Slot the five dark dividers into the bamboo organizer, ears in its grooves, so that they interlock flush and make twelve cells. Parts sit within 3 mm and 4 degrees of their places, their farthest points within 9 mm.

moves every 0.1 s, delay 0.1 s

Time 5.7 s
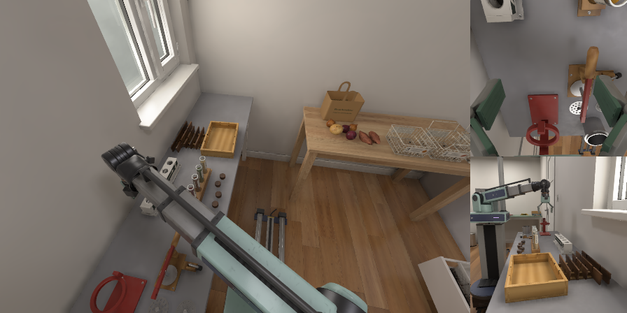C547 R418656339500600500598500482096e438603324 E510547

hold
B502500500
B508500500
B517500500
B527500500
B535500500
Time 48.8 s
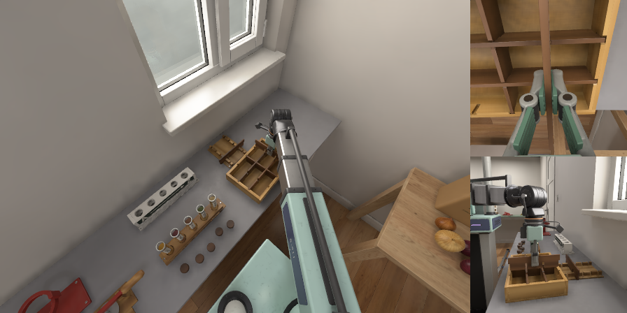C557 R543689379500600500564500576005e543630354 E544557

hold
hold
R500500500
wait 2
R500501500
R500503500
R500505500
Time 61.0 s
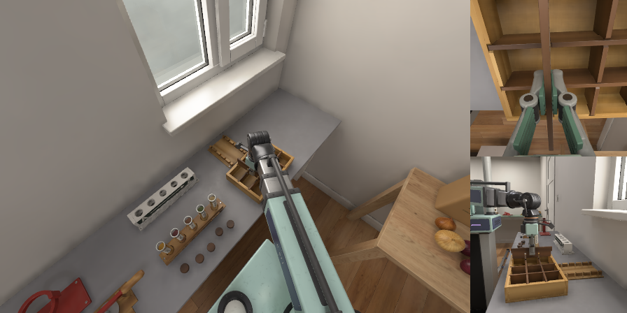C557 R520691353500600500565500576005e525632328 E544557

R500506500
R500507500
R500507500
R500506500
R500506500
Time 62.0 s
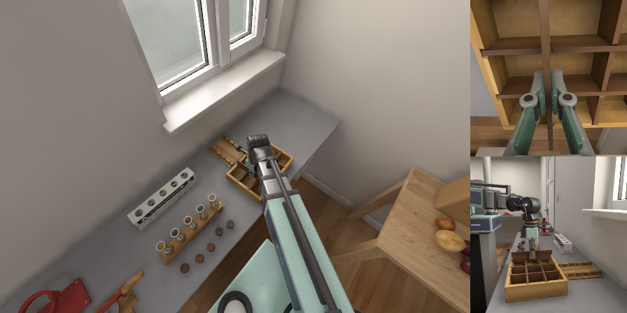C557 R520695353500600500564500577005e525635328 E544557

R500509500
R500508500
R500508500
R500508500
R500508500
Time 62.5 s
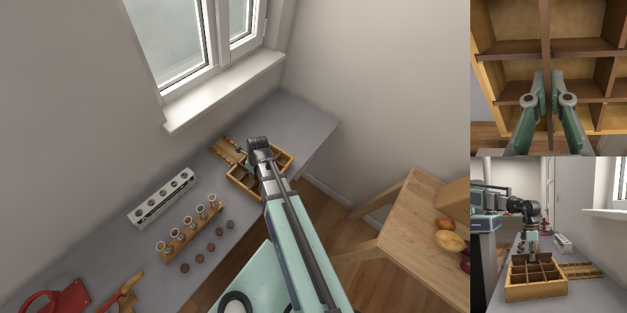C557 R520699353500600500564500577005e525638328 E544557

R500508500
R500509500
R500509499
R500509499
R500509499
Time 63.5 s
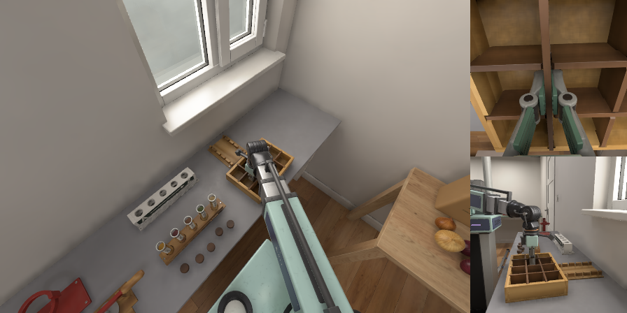C557 R521704353500600500564500577005e525643329 E544557

hold
hold
R500500501
hold
hold
hold
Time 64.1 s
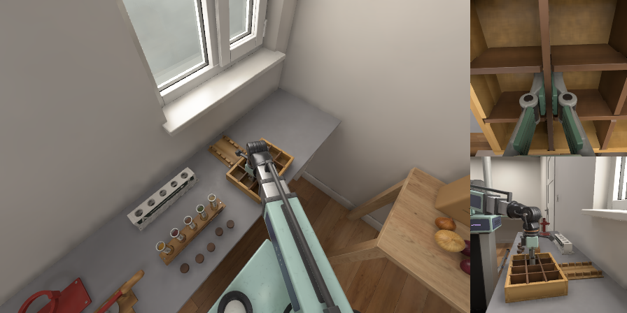C557 R521705353500600500564500577005e525643329 E544557

R500500500500500500514
hold
hold
hold
hold
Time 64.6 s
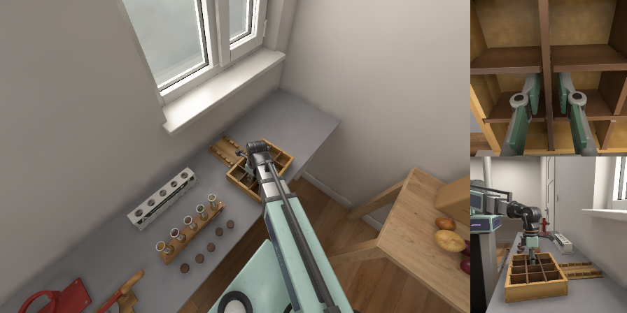C557 R521705353500600500564500577020e525643329 E544557

R500493500
R500484499
R500468499
R502455499500500500517
R511447497
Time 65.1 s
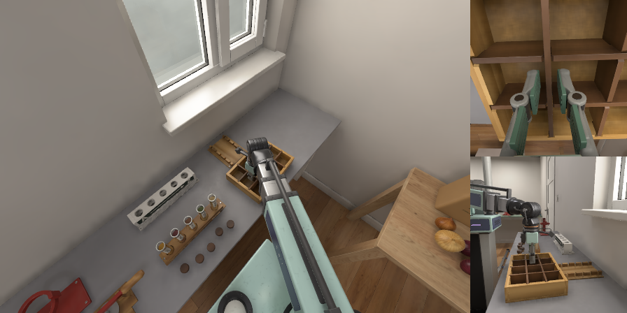C557 R521696352500600500564500577020e525636328 E544557

R523446494500500500540
R535449491
R543453490500500500532
R541462490
R533471492
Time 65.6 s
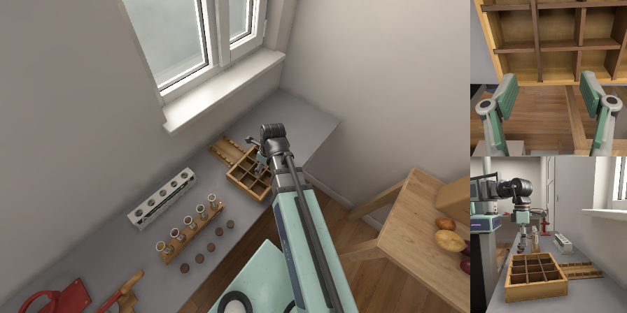C557 R533676350500600500564500577070e534621325 E544557

R520483495
R510491498
hold
hold
hold
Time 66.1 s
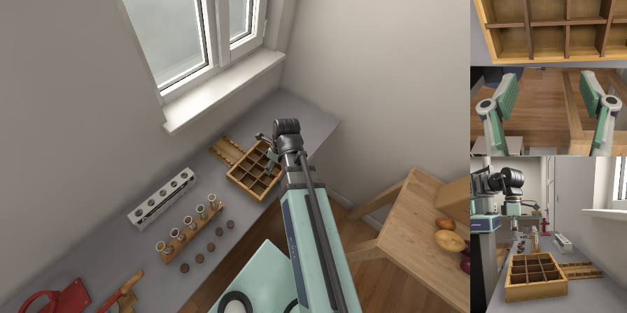C557 R540670348500600500564500577070e541614323 E544557

hold
hold
hold
hold
hold
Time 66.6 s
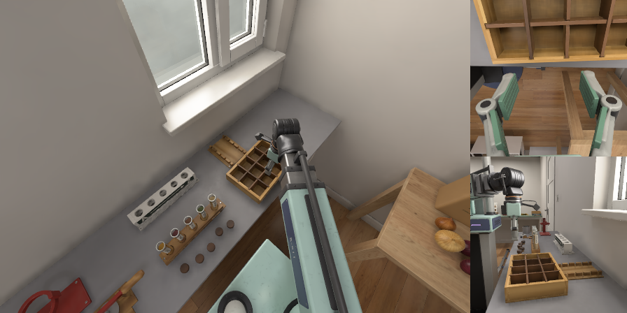C557 R540670348500600500564500577070e541615323 E544557

hold
hold
hold
hold
hold
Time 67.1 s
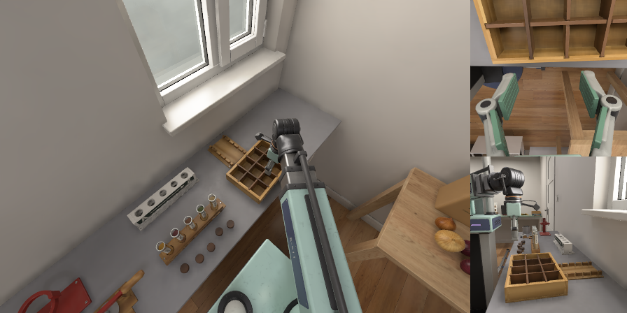C557 R540670348500600500564500577070e541615323 E544557

done
